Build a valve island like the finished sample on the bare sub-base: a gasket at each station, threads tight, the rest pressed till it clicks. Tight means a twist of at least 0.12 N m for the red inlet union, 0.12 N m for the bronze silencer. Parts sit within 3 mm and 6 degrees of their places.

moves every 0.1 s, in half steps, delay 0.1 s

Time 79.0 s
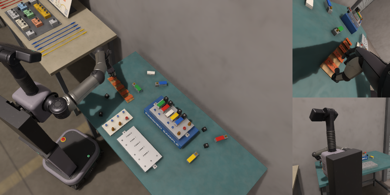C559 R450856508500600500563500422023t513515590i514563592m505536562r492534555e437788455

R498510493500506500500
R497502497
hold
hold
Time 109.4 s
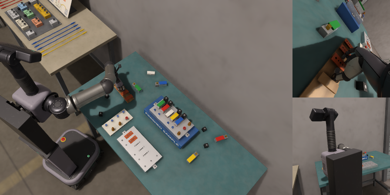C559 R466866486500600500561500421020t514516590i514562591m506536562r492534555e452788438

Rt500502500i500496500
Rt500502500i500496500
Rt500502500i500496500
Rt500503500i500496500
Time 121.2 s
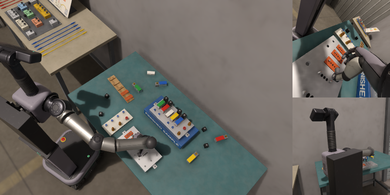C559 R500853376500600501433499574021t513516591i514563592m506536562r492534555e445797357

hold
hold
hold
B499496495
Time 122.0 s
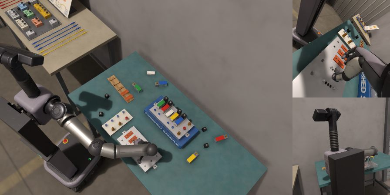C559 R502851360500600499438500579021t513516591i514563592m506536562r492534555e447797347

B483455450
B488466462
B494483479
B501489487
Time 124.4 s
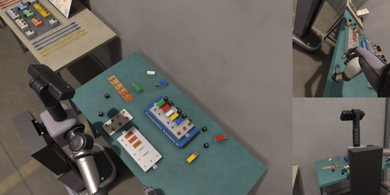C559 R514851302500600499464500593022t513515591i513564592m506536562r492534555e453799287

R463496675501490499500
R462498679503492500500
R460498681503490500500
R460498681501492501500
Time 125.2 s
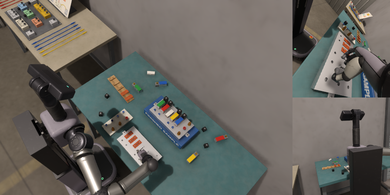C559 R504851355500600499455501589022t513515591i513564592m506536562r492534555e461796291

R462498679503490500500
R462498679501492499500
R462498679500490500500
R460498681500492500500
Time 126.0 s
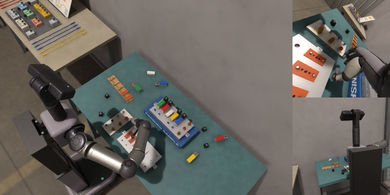C559 R495851405500600499448501585022t513515591i513564592m506536562r492534555e489782318

R462498682501490499500
R460498683501492499500
R459498682501492499500e508506674
R460500681501492499500e494520671
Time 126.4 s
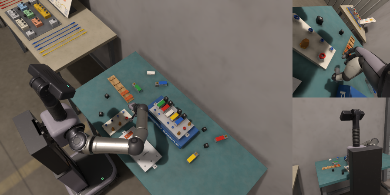C559 R489851435500600499443501582022t513515591i513564592m506536562r492534555e497778351

R460510675503492500500
R464520662503492500500
R470534627
R478540587501496499500
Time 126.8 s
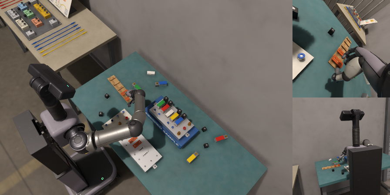C559 R484853459499600499439500580022t513515591i513564592m506536562r492534555e494783374

R487534548
hold
hold
hold
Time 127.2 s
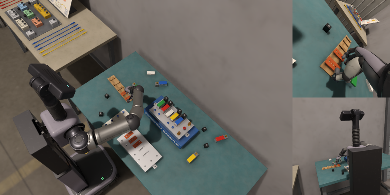C559 R483858465500600499439500579022t513515591i513564592m506536562r492534555e491787380

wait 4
R497498497
hold
hold
hold
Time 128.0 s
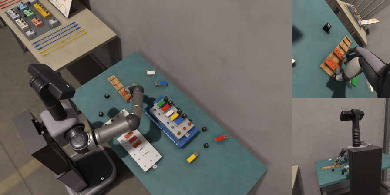C559 R483858465500600500439500579022t513515591i513564592m506536562r492534555e492787380

hold
R500510500
R501522501501500501500
R500534503
R500540503
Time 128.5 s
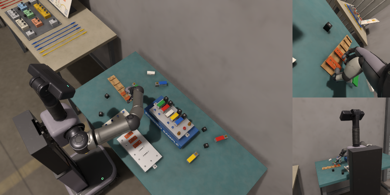C559 R483860465500600500439500579022t513515591i513564592m506536562r492534555e491789381

R499538501
R497532500
R497522500
hold
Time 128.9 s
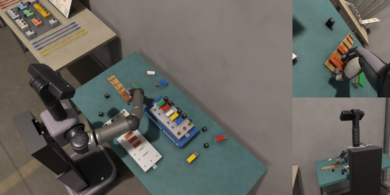C559 R483865466499600500439500579022t513515591i513564592m506536562r492534555e491792381

hold
hold
hold
hold
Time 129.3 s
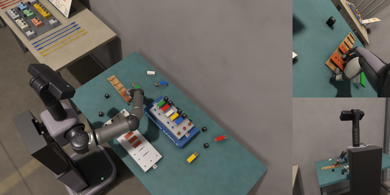C559 R483866466499600500439500579022t513515591i514564592m506536562r492534555e491793382

hold
hold
hold
Rt501505500i501495500
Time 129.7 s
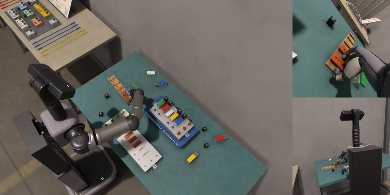C559 R483866466499600500439499579022t513515591i513564592m506536562r492534555e491793382

hold
Ri501495500
Ri500495500
Rt500501500i500495500
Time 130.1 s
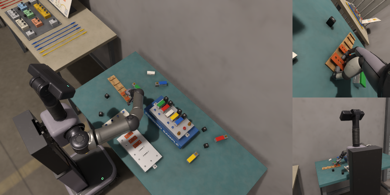C559 R483866466499600500439500579015t514520591i514558592m506536562r492534555e491793382

Rt500501500i500495500
Rt499499499i500499499
Rt500502498i501498498m500501498r500500499
Rt500504498i501497498m500500497r500500497
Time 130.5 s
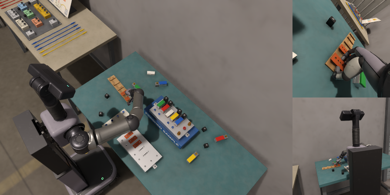C559 R483866466499600500439500579014t514519590i514556591m506536562r492534555e491793382

hold
R497492500t500504499i500495499m500500497
R497482500m500500497r500500498
R501466484t501503499r500500498
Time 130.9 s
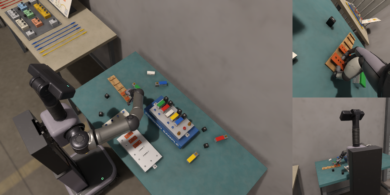C559 R483866466499600500439500579012t514522590i514556591m506537558r492534552e491792382

R508448460m500500497r500500498
R518444423500498500500
R528450383t500503499i501494498m500500497r500500498e537458383
R535462354500496500500
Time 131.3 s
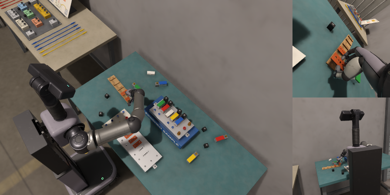C559 R485858457500600500438500579012t515522590i514556592m506537555r492534550e495786372

R539474335500496500500
R540480328m500501499r500501498
R540484325499496499500
R541484324e484498338
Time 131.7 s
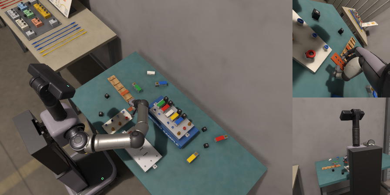C559 R492855432500600501437499578012t515522590i514556592m506537553r492534548e497782348

R540486322497496500500e469508338
R541486324499496501500t499503499r500501500
R541486324499494501500
R541488324
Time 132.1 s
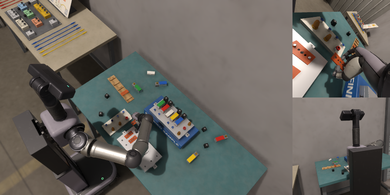C559 R497853409500600501436500577012t515522591i514556592m506537553r492535547e494783330

R541488324
R540496331497496500500
R536508344
R530524373497496500500
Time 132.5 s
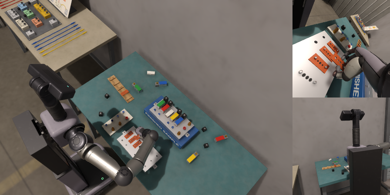C559 R504852380500600501434500575012t514522591i514556592m506537553r492536547e481787306

R519536413
R512534450
R505524477
hold
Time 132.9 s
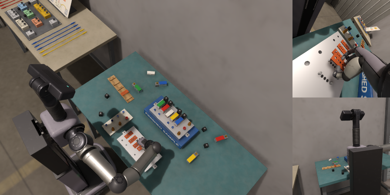C559 R507857369500600500433500575012t514522591i514556592m506537553r492536547e477789302

hold
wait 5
R499498504
hold
hold
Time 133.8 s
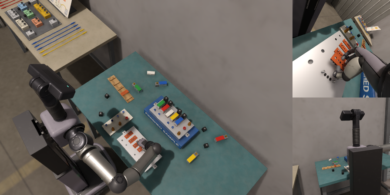C559 R507857368500600500433500575012t514522591i514556592m506537553r492536547e477789302

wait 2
R497506500500500503500
R497510500500502506500
R497514500
R500512500
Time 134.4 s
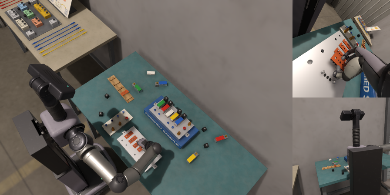C559 R507858368499600500434499575012t514522591i514556592m506537553r492536547e478789303

R499510501
R499508501
hold
hold
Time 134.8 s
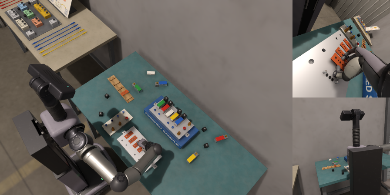C559 R507860368497600500434498575012t514522591i514556592m506537553r492536547e478789304

hold
hold
R499500501
R499502501
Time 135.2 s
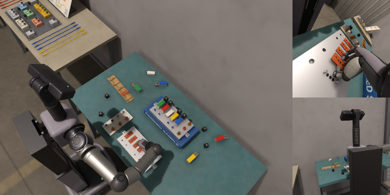C559 R507860368498600500434499575012t514522591i514556592m506537553r492536547e479789304

hold
hold
hold
hold
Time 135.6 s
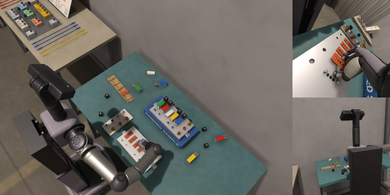C559 R507861368498600500434499575012t514522591i514556592m506537553r492536547e479789304

Rt500502499i500497499
Rt501500500i500499500
Rt500498500i500501500
Rt500497501i500503500
Rt499495501i500504500
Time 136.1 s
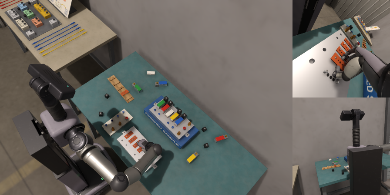C559 R507861368498600500434499575015t514520591i514557592m506537553r492536547e479789304

Rt499494500i499506499m500499502r500499502
Rt499497499m500500505r500499504
Rm500499506r500498505
Ri500501500m500499506r500499505
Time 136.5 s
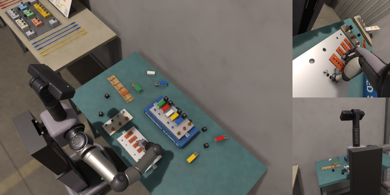C559 R507861368498600500434499575022t513515591i514563591m506537557r492534551e479789304

Rm500500505r500500504
R499494501r500500503
R499484501
R496468510
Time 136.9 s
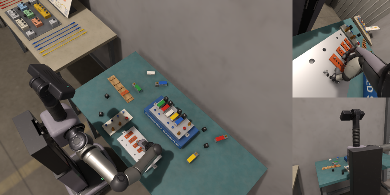C559 R507860368498600500434499575022t513516591i514563591m506537562r492534555e478789304

R491454524
R480450556
R470456595
R459468632500502500500
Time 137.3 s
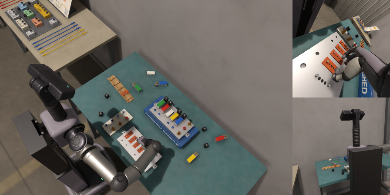C559 R505853375498600500434499575022t513516591i514563591m506537562r492534555e480787305

R451482655e560476582
R446490667501504499500
R444494671
R443496672
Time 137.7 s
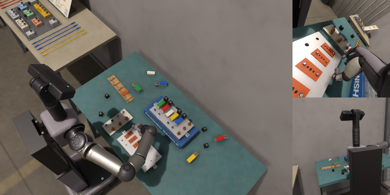C559 R499851395498600499435499576022t513516591i514563591m506537562r492534555e487784314

R443496672501502499500
R443498675501504499500e539484648
R443498675e528492654
R442498674
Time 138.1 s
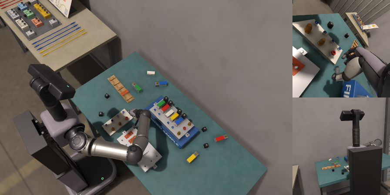C559 R490851424499600499436500577022t513516591i514563591m506537562r492534555e496780341

R442496674501504499500
R442496674
R443498675
R444504671501504499500
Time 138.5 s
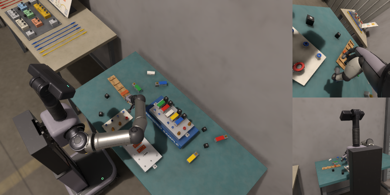C559 R484851447499600499437500578022t513516591i514563591m506537562r492534555e497780359

R446512664
R454526638
R466538603
R477538561
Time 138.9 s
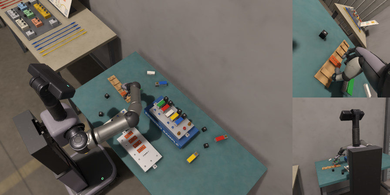C559 R476854472499600499438500579022t513516591i514563591m506537562r492534555e488785386

R489528531
hold
hold
hold
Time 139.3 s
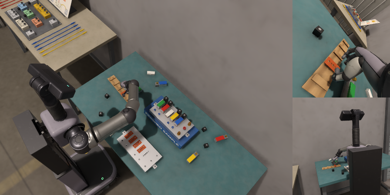C559 R475857476499600499438500579022t513516591i514563591m506537562r492534555e486788390

R499500499
hold
R499506499501500499500t500499500
R501516499
R501530499
R500540500501500499500e497532503
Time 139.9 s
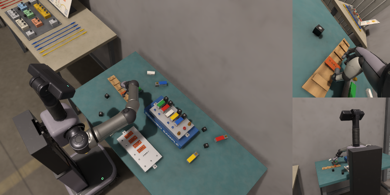C559 R475859476500600500438500579023t513515591i514563591m506537562r492534555e486789391

R499544499
R497538500
R497528500
hold
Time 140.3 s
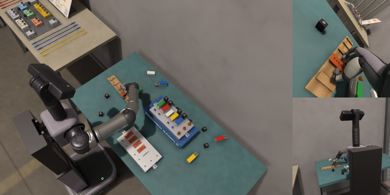C559 R475865476500600501438500579023t513515591i514563591m506537562r492534555e485793391

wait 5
R499498499
hold
hold
Rt500504500i500496500
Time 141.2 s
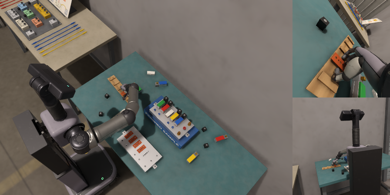C559 R475866476500600501438500579023t513515591i514563591m506537562r492534555e485794391

Rt501505500i501495500
hold
Rt501503500i501495500
Rt500502500i500495500
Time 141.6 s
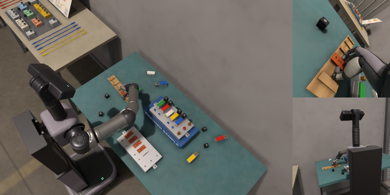C559 R475866476500600501438500579016t514519591i515558591m506537562r492534555e485794391

Rt500502500
Rt500499500i500499500
Rt500501499i500498499m500500499r500500499
R499498499t500503498i501496498m500500497r500500497
R497488497
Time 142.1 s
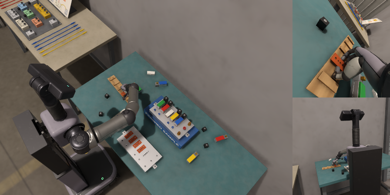C559 R475866476500600501438500579014t514519591i514556591m506537562r492534555e485794391

R498476496t501505499i501495499m500500497
R505458477t500504499m500500497r500500498
R514446453r500500498
R528448413500498500500i501494498m500500497r500500498
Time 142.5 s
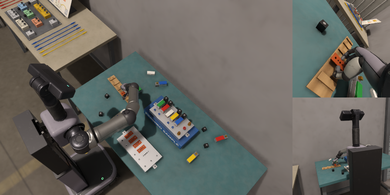C559 R476862474501600501438500579012t514522590i515556592m506537557r492534551e487790388

R540456377r500500498
R548470352e553466360
R552478339499498501500m500500498r500500498
R553486335
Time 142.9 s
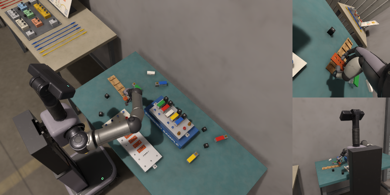C559 R482856454501600501438500578012t514522590i515556592m506537555r492534549e495783369

R554488333499496501500
R554488333m500501498r500501499
R554490333
R554490333
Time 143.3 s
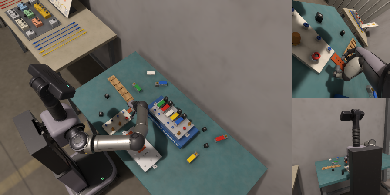C559 R491854429500600501437499577013t514522590i515556592m506538553r492534548e497781345

R553490332497496500500
R553490332r499501499e457516357
R553490332
R554490333
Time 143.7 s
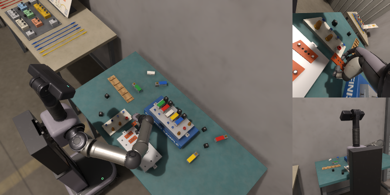C559 R499853404500600501436500577013t514522590i515556592m506538552r491535547e491783323

R554490333500498500500
R556492335500496500500
R556496335
R552506347
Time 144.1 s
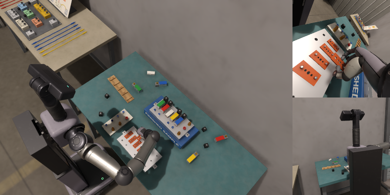C559 R506852382501600501435499576013t514522590i515556592m506538552r491536547e484786310

R544520365497498500500
R532530403
R520536439
R509528470
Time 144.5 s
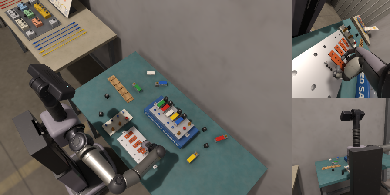C559 R513854363501600501434500575013t514522590i515556592m506538552r491536547e477789302

hold
hold
hold
hold
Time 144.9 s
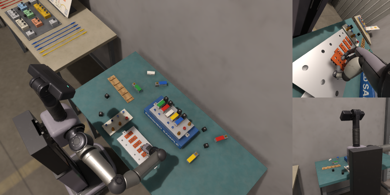C559 R513857360501600500434500575013t514522590i515556592m506538552r491536547e476789301

R500504503502500504500
R500510503503500506500
R500512503504500507500
R500512503
R500508503
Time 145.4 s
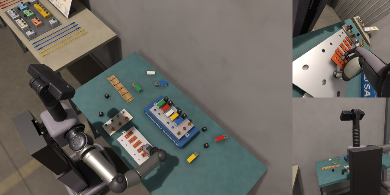C559 R514859360498600502434497575013t514522590i515556592m506538552r491536547e477789302

R499508501
hold
hold
hold
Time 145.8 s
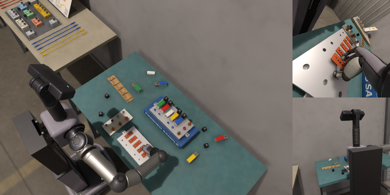C559 R514860360497600503434496575013t514522590i515556592m506538552r491536547e478789303

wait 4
R500498503
hold
hold
hold
R499502501
R499504501t501502500i501493497r500501500
hold
R499504501
